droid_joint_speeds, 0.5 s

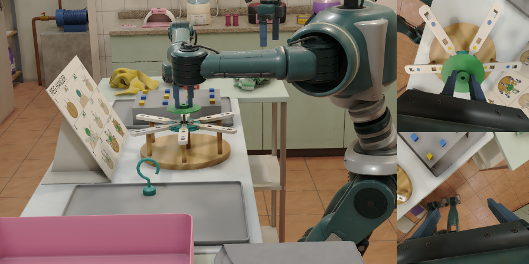R joints -13 127 23 116 -54 80 -145, 364 -313 275, 0 0 -100, 0 -100 0, 110. L joints 89 29 -84 93 -90 96 13, 480 108 158, -1 1 -100, 77 64 0, 28. Torso joints 384. Base. Camera -362 1761 697, 41 -85 -32, -90 -43 -3

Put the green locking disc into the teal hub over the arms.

[0.00, 0.00, 0.00, 0.00, 0.00, 0.00, 0.00, 0.00, -0.07, 0.03, -0.03, 0.03, -0.06, -0.09, 0.00, 1.00, 0.000, 0.000, 0.000, 0.000]
